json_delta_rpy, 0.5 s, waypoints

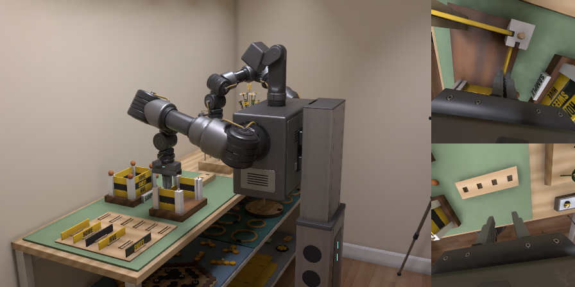R 455 -335 190, 0 0 -100, -1 -100 0, 37. L 504 -4 84, 0 0 -100, 100 0 0, 3. Base. Camera -464 1445 727, 44 -86 -25, -89 -45 -2

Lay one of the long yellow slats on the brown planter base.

{"right": {"position": {"x": 0.0, "y": 0.4, "z": 0.0}}, "left": {"position": {"x": -0.5, "y": -0.3, "z": -22.6}, "rotation": {"roll": -0.2, "pitch": -0.2, "yaw": 0.0}, "grip": 0.00}}
